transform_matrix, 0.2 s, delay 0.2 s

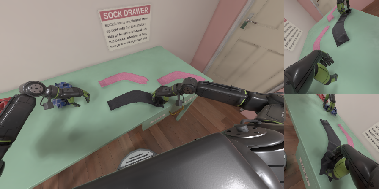R 388 -233 206, 5 6 -100, 67 74 8, 37, tips 15 21 124, 21 73 125, 4 73 125, -12 74 122, -27 76 110. L 507 224 232, 1 0 -100, -39 92 0, 38, tips 15 -20 124, 21 -73 125, 4 -73 126, -12 -73 122, -28 -76 109. Base. Head -18 52. Camera 93 -24 723, 58 -19 -79, -31 -95 0
right matrix: -0.740 0.671 0.049 0.388 0.673 0.737 0.061 -0.233 0.005 0.078 -0.997 0.206; gripper: 0.037; thumb: 0.015 0.021 0.124; index: 0.021 0.073 0.125; middle: 0.004 0.073 0.125; ring: -0.012 0.074 0.122; little: -0.027 0.076 0.110
left matrix: -0.921 -0.390 0.010 0.507 -0.390 0.921 0.000 0.224 -0.009 -0.004 -1.000 0.232; gripper: 0.038; thumb: 0.015 -0.020 0.124; index: 0.021 -0.073 0.125; middle: 0.004 -0.073 0.126; ring: -0.012 -0.073 0.122; little: -0.028 -0.076 0.109
base: 0.000 0.000 0.000
head: -0.313 0.908

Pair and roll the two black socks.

right matrix: -0.739 0.672 0.046 0.388 0.673 0.737 0.066 -0.234 0.010 0.080 -0.997 0.199; gripper: 0.039; thumb: 0.015 0.020 0.124; index: 0.021 0.074 0.125; middle: 0.004 0.074 0.125; ring: -0.012 0.075 0.122; little: -0.027 0.077 0.109
left matrix: -0.921 -0.390 0.009 0.507 -0.390 0.921 0.000 0.224 -0.008 -0.004 -1.000 0.232; thumb: 0.015 -0.021 0.124; middle: 0.004 -0.074 0.125
